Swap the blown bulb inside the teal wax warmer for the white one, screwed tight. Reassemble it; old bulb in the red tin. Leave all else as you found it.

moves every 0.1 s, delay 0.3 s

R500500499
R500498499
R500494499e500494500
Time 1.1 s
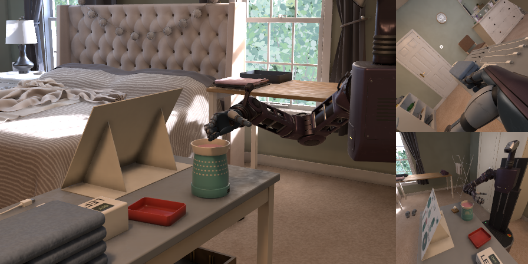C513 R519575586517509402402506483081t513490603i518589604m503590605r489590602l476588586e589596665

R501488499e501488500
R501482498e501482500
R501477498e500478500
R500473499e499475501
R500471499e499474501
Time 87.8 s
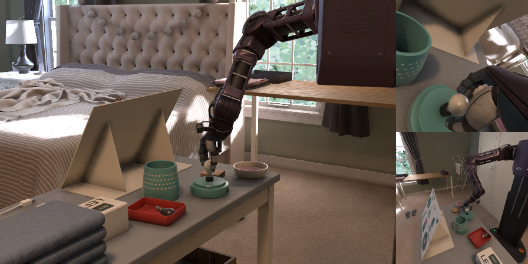C513 R507610617501600499454501589041t513513604i520566605m505566605r492533555l482533550e544516631

R500499500500443501500
R499499500499443501500e511481508
R499499500499442501500
R500499500499443500500
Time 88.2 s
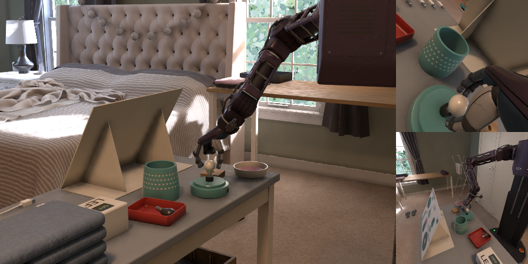C513 R507609617501600500405501531041t513513604i520566605m505566605r492533556l482533550e565519642

R500499500499442500500
R500498499499443500500e478500491
R500498499500442500500e482512490
R501499500500443499500e484522488
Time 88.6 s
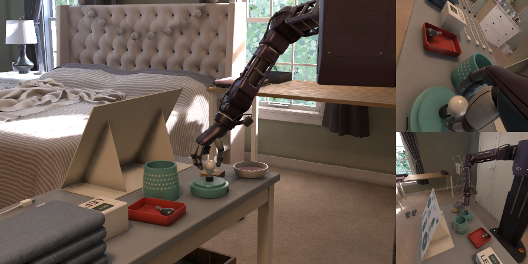C513 R507609617500600500411500455041t513513604i520566605m505566605r492533556l482533550e565513643

R501500501501444499500
R501500500500443499500e472523478
R499499499500443500500
R500499499500447500500
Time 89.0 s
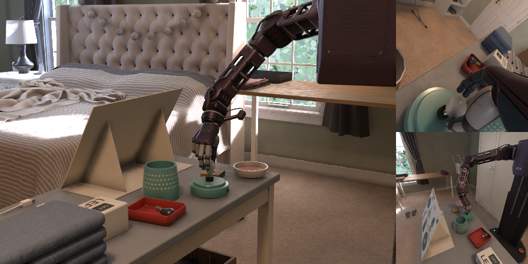C513 R507609617500600500469500405041t513513604i520566605m505566605r492533556l482533550e558516639

R499499498500465500500
R500499498500485499500
hold
R500499499
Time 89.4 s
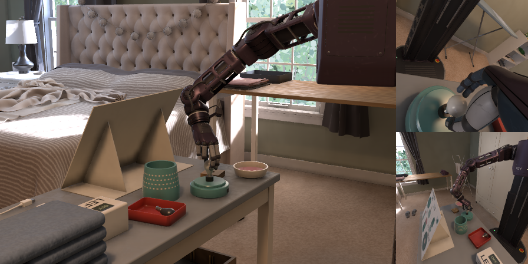C513 R508609618500600500541500409041t513513604i520566605m505566605r492533556l482533550e546523630

hold
Rt500505500i500495500m500495500
hold
Ri500495500m500495500
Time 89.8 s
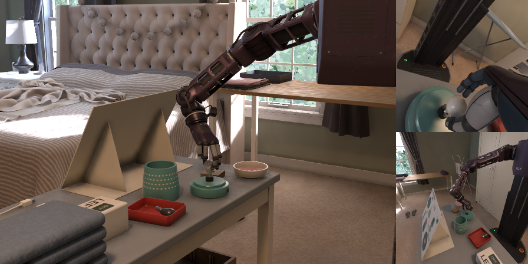C513 R507609617501600500547499412041t513513604i520566605m505566605r492533556l482533550e543523628

Rt500504500i500495500m500495500
Rt500499500i500499500m500499500
Rt501508499i500497499m500497499r500501499l500500499
Rt502520495i499491498m500492497r500500498l500500498
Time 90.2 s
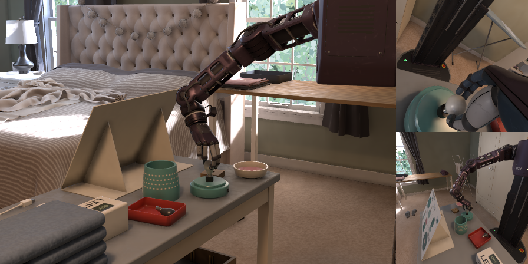C513 R507609617501600500546499411032t513516604i520561605m505561605r492533556l482533550e543523628

Rt503532488i499485495m499487494r500500497
R501500498500501500500t503531488m499488495l500500498
R501501498500504500500t503532488i498483495m499486495r500500498l500500498
R501502498500516501500r500500498
R501502498501535501500t503530488r500500498l501500498
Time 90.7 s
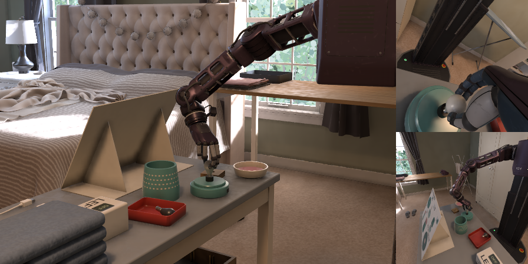C513 R507609618501600500546499411025t513520604i520558605m505557604r492534554l482533549e543523628

R501502498500550500500t503526491i498487497m500490497r500500498
R501502498500556500500t502520494i499491497m501494498r500500498l500500498
R501502498500557500500t502515496i499493498m501496499r500500498l500500498
R501502498500558500500t501511498i499495499m500498500r499501498
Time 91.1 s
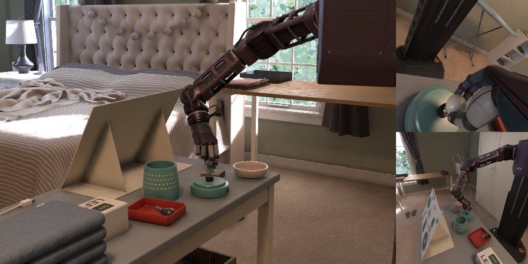C513 R507609617500600501526501403024t513520604i520557605m504556604r492533551l482533546e547522632

R501502498499558500500t501509498i499497499m500499500l500501499
R500502498499557500500t502509498l500501499
R500502498499557501500t503513497i499495499m500497499r500501499
R499501498500557501500t504520495i499492498m500494498l500501499e492487499
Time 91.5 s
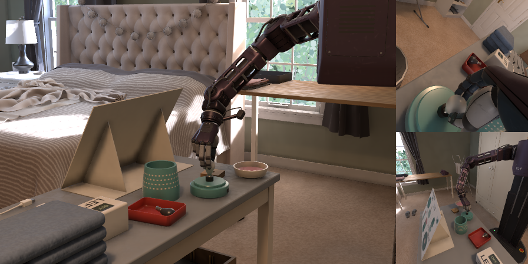C513 R507609617501600501452501412025t512519604i520557605m505556604r492533549l482533544e562518641

R500501498500557500500t505529490i499488496m500490496r500501500l500501500e499504499
R501502498501557499500t506532488i499488496m500490496r500501500e509522500
R501502498500557499500t506531489r500501499e515535499
R501502499500557499500t506529490i498490497m499491497l500500499
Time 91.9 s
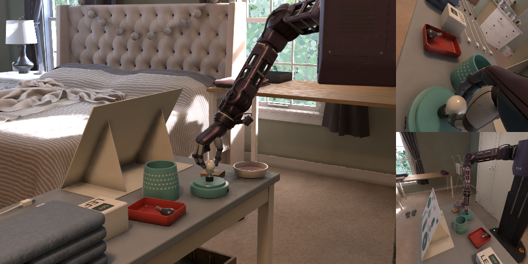C513 R507609617499600499404499471026t511518604i519556605m505556604r492535548l482534543e563511642

R501502499500557499500t507526491
R500503498501557499500t506521494i498491498m500493498e474521482
R500503497500557499500t504517496i499493499m500495499e463512478
R501503497500556499500t503514497i499494499m500496499e447492472
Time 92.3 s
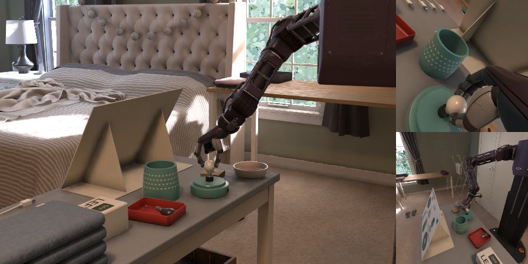C513 R507609618500600500411500546024t511520604i520556605m505556604r492536547l482535543e566521641

R500503498500557499500t503511498i499494499m500497500e441480467
R500503499501557499500t503508498i499494498e448479466
R500502498501546500500t501505499i500497499m500498500e467490474
R500502498501525500500t500501500i501500500m500500499
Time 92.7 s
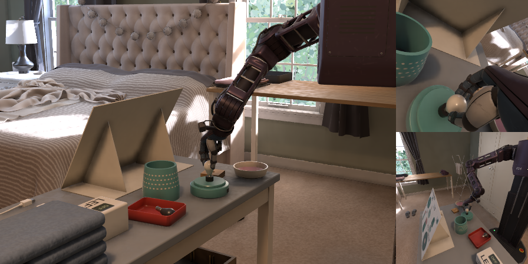C513 R507609618500600499468501595025t513520604i520558605m505557605r492536547l482535542e552524634

Rt500498500i500502501m500502500
Rt500496500i500504500m500504500
Rt501492500i499508500m500509501r500500501l500500501
Rt500493500i500507500m500509501r500498505l501498504
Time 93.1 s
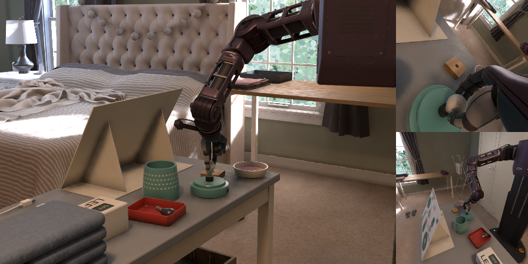C513 R507609618500600500527500596027t512519604i520559605m505558605r492536547l482535542e538519625

Rt500496500i500504500m500504500r500499504l500499503
Rt500499500l501499505
R501499499500489500500t500501500i500499500r500500502l500499503
R500499499500468500500l500499503e504490507
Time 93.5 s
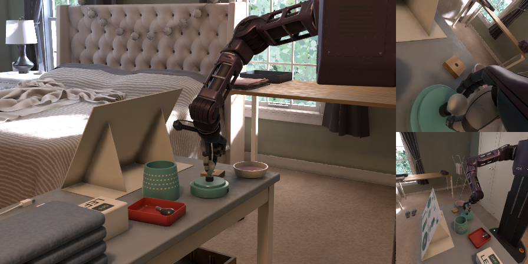C513 R507610618500600500527500596041t513512604i519566606m505566605r492535548l482535544e537519624

R500499499500451500500r500500502
R501500499499444500500r500500502l500500502e527496525
R502500498499443500500e544508533
R502499499500443500500r500500502e555514534
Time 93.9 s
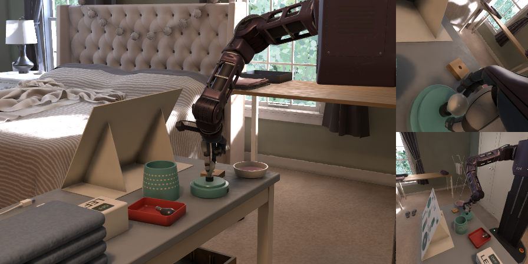C513 R507610618500600500510500600042t513512604i520566606m505566605r492534552l482533548e538518625

R500498499500444501500e557511530
R500499499500443501500e555506525
R500499499500442501500
R500499500500442501500
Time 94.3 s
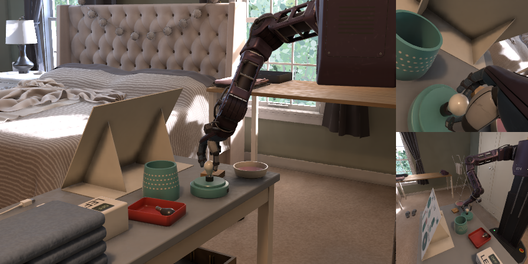C513 R507610617501600500438501578042t513512604i520566606m505566605r492534554l482533550e552518636

R500499500499443501500
R500499500499443500500
R500498500499442500500
R499498500499443500500e477494492
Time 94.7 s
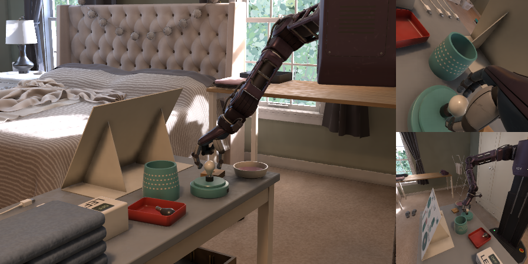C513 R507610617501600501401501511042t513512604i520566606m505566605r492534555l482533550e567518643

R499498500499444500500e482507491
R501499500500443499500e485519490
R501499501500443499500
R501500501501443499500
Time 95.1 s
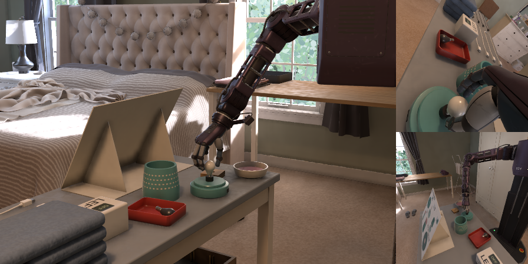C513 R507609617499600500421500438042t513512604i520566606m505566605r492534555l482533550e562512642

R499499499500443500500
R499499498500443500500
R499499498500454500500
R500499498500476499500
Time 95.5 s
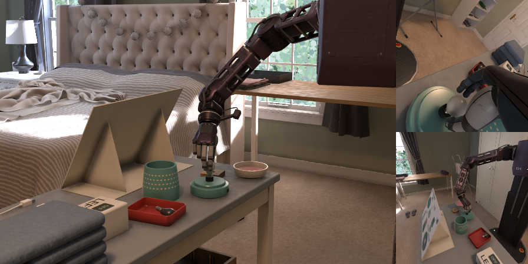C513 R508609618500600500488500401042t513512604i520566606m505566605r492534555l482533550e553519636

hold
R500499499500499500500
hold
hold
